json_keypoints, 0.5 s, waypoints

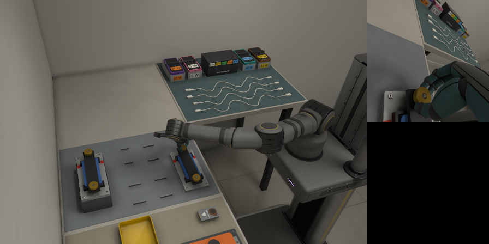R 501 -181 51, -1 0 -100, -67 -74 1, 22, tips 11 22 104, 20 56 105, 5 56 105. Base. Camera 838 715 988, -27 -72 -64, -95 32 4
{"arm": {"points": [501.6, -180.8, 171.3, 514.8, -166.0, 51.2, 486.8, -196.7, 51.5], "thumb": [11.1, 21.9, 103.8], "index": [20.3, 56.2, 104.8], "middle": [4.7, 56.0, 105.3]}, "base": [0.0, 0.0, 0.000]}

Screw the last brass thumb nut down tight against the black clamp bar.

{"arm": {"points": [500.5, -181.4, 171.2, 510.4, -175.2, 51.2, 489.5, -186.8, 51.2], "thumb": [17.7, 56.9, 86.7], "index": [17.3, 38.6, 98.3], "middle": [4.0, 37.0, 96.3]}, "base": [0.2, 0.0, 0.000]}
